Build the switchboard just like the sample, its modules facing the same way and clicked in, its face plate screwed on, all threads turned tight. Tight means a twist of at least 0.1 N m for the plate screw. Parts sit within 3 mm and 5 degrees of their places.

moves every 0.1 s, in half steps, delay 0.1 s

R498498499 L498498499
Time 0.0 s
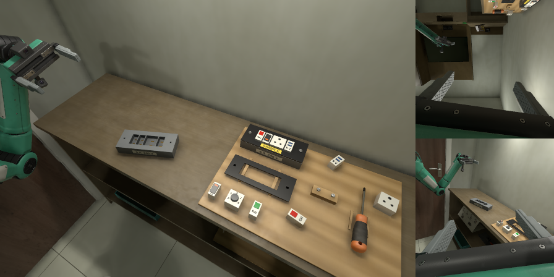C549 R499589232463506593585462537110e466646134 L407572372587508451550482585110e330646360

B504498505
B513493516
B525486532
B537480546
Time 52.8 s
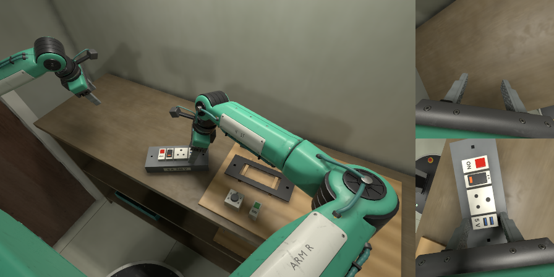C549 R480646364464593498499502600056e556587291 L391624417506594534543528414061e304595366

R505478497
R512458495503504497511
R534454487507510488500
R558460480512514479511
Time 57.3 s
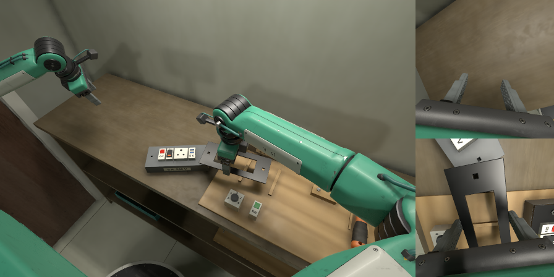C549 R510640353502599512534488593085e567573273 L391625417506594534543528414061e304596366

R405482528507478498500e460490571
R403490524501478498500
R402492525497478500500
R403494524494478501500
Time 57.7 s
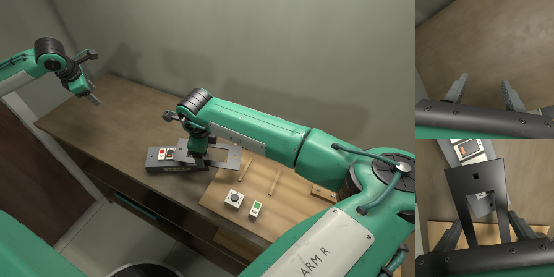C549 R488637358501599515518485597085e559571287 L391624417506594534543528414061e304597366

R408500520492478501500
R415506518490480502500
R436514515492484504500
R458516510496490502500
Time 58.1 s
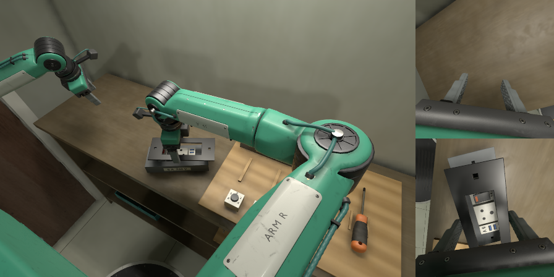C549 R469638363499600508502492600085e546572302 L391624417506594534543528414061e304597366

R482510500499496502500
R495502496
hold
hold
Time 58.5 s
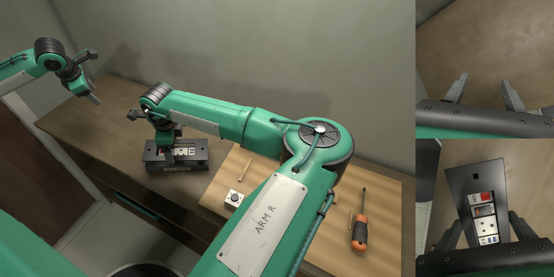C549 R465640364498600507499493600085e541574306 L391624417506594534543528414061e304597366

R503508497501498498500
R504518495503498497500
R502518494
R501512496
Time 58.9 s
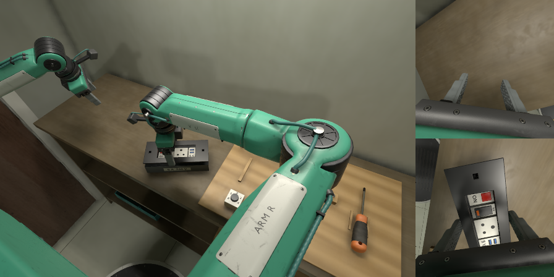C549 R465643363499600508498492600085e541575306 L391624417506594534543528414061e304597366

R498508499
R497506503
R499506502498500499500
R498506499494500498500
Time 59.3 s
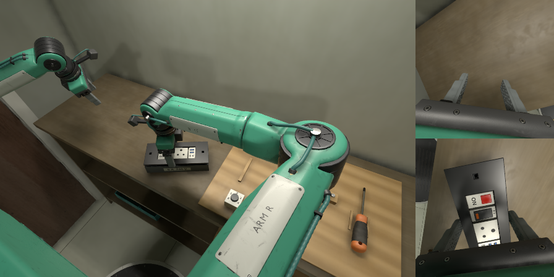C549 R465645364499600507499493600085e541576307 L391624417506594534543528414061e304597366

R500510497491500498500
R501512496490500500500
R501508496
hold
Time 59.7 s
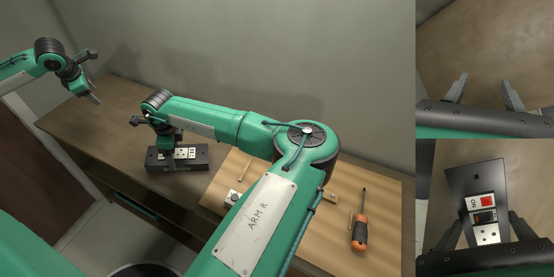C549 R465647364500600501499499600085e539577308 L391624417506594534543528414061e304597366

hold
R503500497500500500515
hold
hold
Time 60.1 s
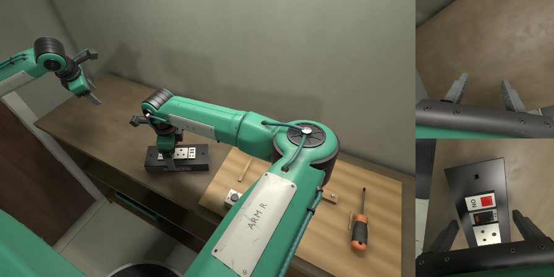C549 R465648364500600500499500600100e539578308 L391624417506594534543528414061e304597366

hold
R501484498501500498496
R503460497
R522442492504500498478
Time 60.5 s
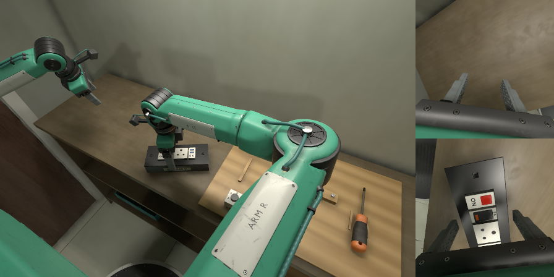C549 R465645364501600501499499600096e539577308 L391624417506594534543528414061e304597366

R554438482508500496500e539456462
R580444475514498496482
R595458472518498494500
R602470470519500492483
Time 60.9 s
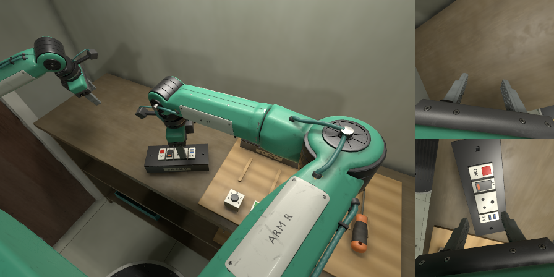C549 R478633361503600509498491600059e547568300 L391624417506594534543528414061e304597366

R602478470518500491500
R602484470516498493484
R604486469512498495500
R603490466509500495500e547502409
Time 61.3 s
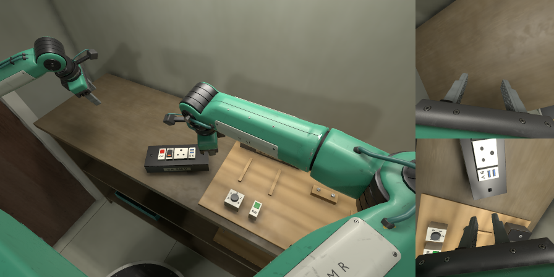C549 R501629355508597522496478597026e562566281 L391624417506594534543528414061e304597366

R603494466508500496500e539502408
R603498466e532504410
R602500465501498498500
R602502465497498500500
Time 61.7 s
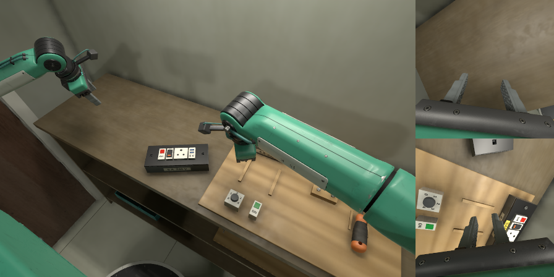C549 R524628349510596527495473596026e571567261 L391624417506594534543528414061e304596366

R600506463493500502500
R600508463490500502500
R599510462489498504500e508506447
R599514462485498506500e505504460
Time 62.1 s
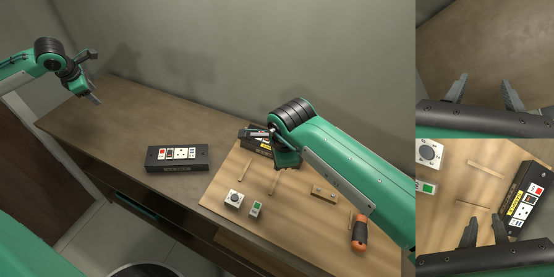C549 R546630342508597522494478597026e575569245 L391624417506594534543528414061e304596366

R597518461482500506500e503506471
R593526463481500508500e501508486
R589534464479500506500
R569536469482500506500
